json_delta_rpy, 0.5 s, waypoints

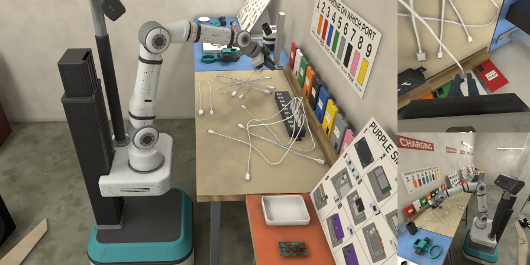R 632 243 102, 72 23 -66, 9 91 41, 15. Base. Camera 280 -1175 772, 1 81 -59, 100 -2 -1

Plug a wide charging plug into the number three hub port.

{"arm": {"position": {"x": -5.2, "y": -28.9, "z": 14.4}, "rotation": {"roll": 21.9, "pitch": 8.4, "yaw": -22.6}, "grip": 0.00}}
